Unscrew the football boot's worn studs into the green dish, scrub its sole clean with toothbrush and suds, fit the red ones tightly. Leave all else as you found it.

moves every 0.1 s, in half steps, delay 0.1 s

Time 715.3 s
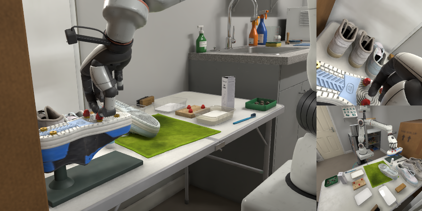C514 R464550435499600503433497574009t524545654i525589657m509561603r486558589l469556582e592460419

R501496503499438502500r500500503l501500502
R501496503498446503500i500499500m500500501r500500503l500500501
R501496503498454503500r500499502
R501496503498458503500
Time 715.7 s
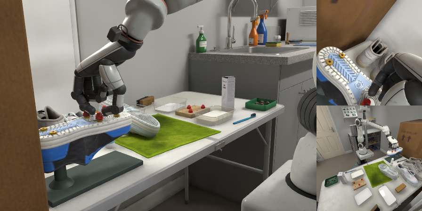C514 R464550434498600503409497541009t524545654i525589657m509562605r486558592l470556584e597460419

R501498503499462502500r500499501
R502498504499462502500
R501498503497464501500
R501498503497464501500
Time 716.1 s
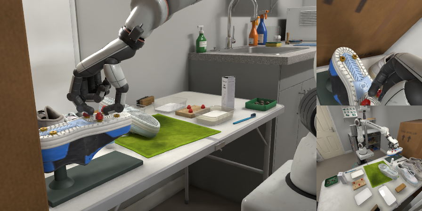C514 R463550435497600502401497511009t524545654i525588657m509562605r486557594l469556584e598460419

R500498500497462501500
R500498500498458499500
R500498500498452499500
R500498500497446501500
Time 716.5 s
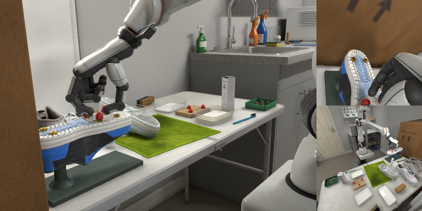C514 R463550435497600501402497478009t524545654i525588657m509562605r486557594l470556584e592460421

R500498500497442501500
R500498500498436499500
R500500500498428499500
R500500500497422498500
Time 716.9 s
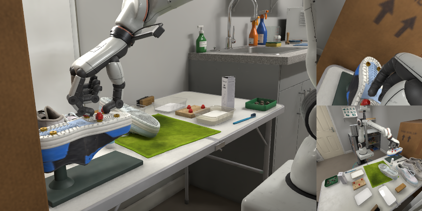C514 R463550434497600500418497442009t524545654i525588657m509562605r486557594l470556584e584462425

R501500498497416498500
R501502498498414496500
R501504498498414496500
R501508498498418496500
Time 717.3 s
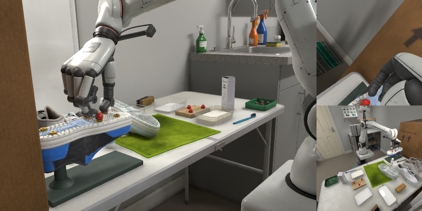C514 R463550434498600498475498403009t524545654i525588657m509562605r486557594l470556584e560471434

R502508497499428494500
R502504497500452496500
R503500499500480496500
hold
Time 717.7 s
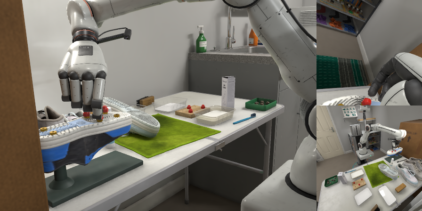C514 R462551433499600498518498402009t524545654i525588657m509562605r486557594l470556584e550477435

hold
hold
hold
Rt500503500i500496500
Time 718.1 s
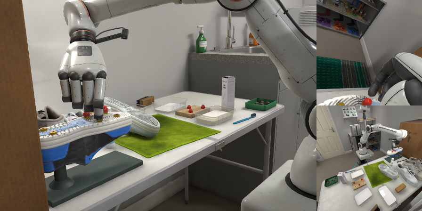C514 R463551433501600498520497402009t524545654i525588657m509562605r486557594l470556584e548478435

Rt500505500i500495500
Ri500495500
Rt500503500i501494499
Rt500498500i501494499
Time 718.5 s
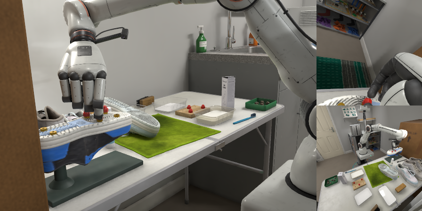C514 R463551433501600498520497402002t524549654i525584657m509562605r486557594l470556584e548478435

Ri501495500
Rt500501499i500498499
R502500501t501505498i501496497m500500497r500501497l501500498
Rt501509497i501493495m500500495r500500496l501501496
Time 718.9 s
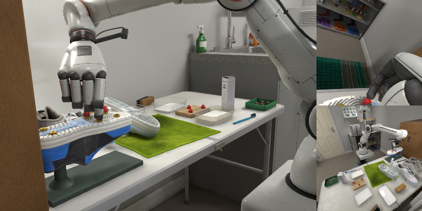C514 R463551433501600498520497402002t524548654i526581657m509562604r486557593l470556584e548478435

Ri501492495r500500496
R502498501499506502500t501509497i502491495m500500495r500500496l501501496
R503498502499528502500m500500496r500500496l501501497
R503498502500554500500t500508497m500500496r500500496l500501497
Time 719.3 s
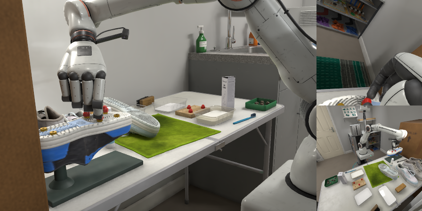C514 R462551433501600497515497401001t525549654i526581657m509562598r486557588l470557579e549478435

R505500503500574500500m500500496r499501496l500500497
R505500503501586503500m500500496r499501496l500500497
R505498503501588503500i501491496m500500496r500501496l500501497
R505500503501588503500m500501496r500501497l500501497
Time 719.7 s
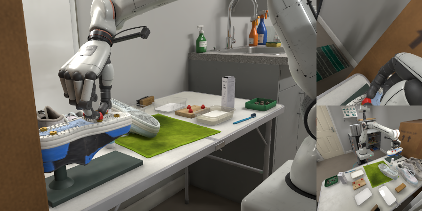C514 R462551434500600498453498412001t525549654i526581657m509562592r486558582l469558575e568467431

R506500501502586504500
R506500501502578504500m500502498r499502498l500501499
R506500501502570504500
R506500501502564504500
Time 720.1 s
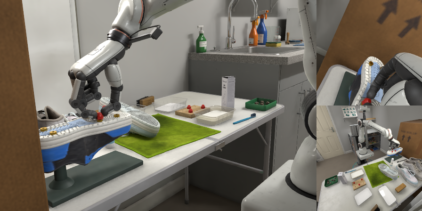C514 R463551435498600499412498453002t525549654i526581657m509564589r486559580l469560573e585461424

R506500501502558504500r500502499
R504500500501550503500
R506500499502544501500
R506500499503540499500
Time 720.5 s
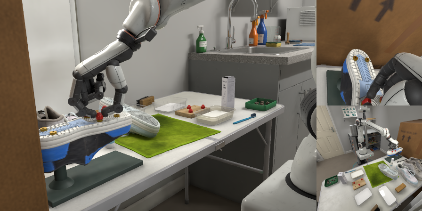C514 R463551435497600500400497491002t525550654i526581657m509564589r486561579l469560572e594460420

R506500499502538501500
R504500500502536501500
R504500500502536501500
R503500499503536499500
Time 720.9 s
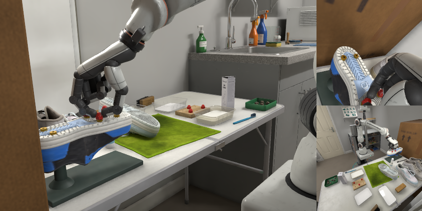C514 R463551435496600501401496515002t525550654i526582657m509564589r486561579l469560572e597460420

R504500498503538499500
R504500498500542500500
R506500499500550500500
R506500499501556498500
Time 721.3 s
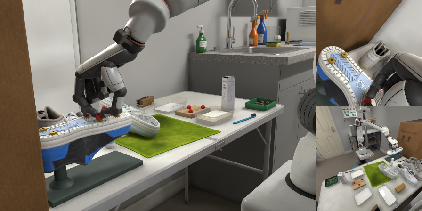C514 R464551435497600501410496544002t525550654i526582657m509564589r486561579l469560572e598460419

R504500498503572499500
R504500498503584499500
R504500498503590499500
R503500499501590498500
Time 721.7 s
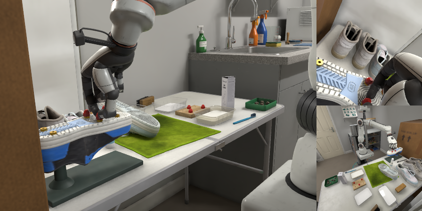C514 R464551434497600503455496589002t525550654i526582657m509564589r486561579l469560572e585461417

R501500498501592498500
R502500497501594498500
R501500498501594498500t499508496
R501500498499592497500
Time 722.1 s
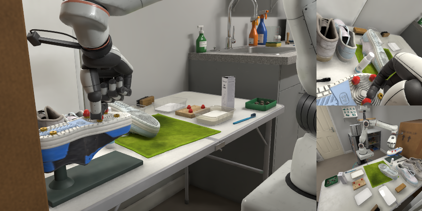C514 R465551434499600504515496599002t525549655i526581657m509564589r486561579l469560572e568466414

R501500498499588497500
R501500498499578497500
R499502497498552499500
R500502500500522500500
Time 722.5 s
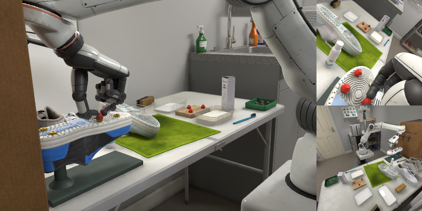C514 R465551433502600503568496573002t524549654i526581657m509564589r486561579l469560572e548476414

hold
hold
R502500501498500499500t500506498i501494497
R502498501498494499500t500501499i500498499
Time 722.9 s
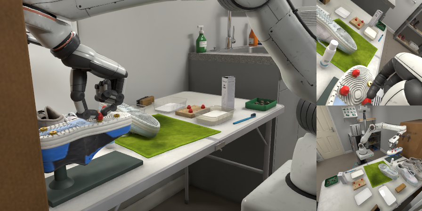C514 R465551433502600504572496570002t524549654i526581657m509564589r486561579l469560572e546478414

R503492502500466500500t500499500i500501500
R503488502500436500500t500498500i500502500
R503488502500418500500t500498500i500503500
R502492504500410500500t500496500i499506500m500499503r500499502l500499502
